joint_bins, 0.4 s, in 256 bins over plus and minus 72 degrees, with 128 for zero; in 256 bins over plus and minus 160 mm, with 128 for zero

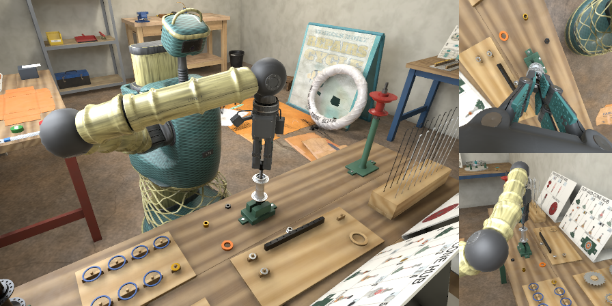R joints 129 43 81 101 -59 -101 -157, 657 -164 196, 1 0 -100, -60 80 0, 11. Torso joints 274. Base. Camera 1081 -671 622, -63 57 -52, 67 74 0

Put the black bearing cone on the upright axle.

127 129 127 130 127 129 128 16 128 128 128 128
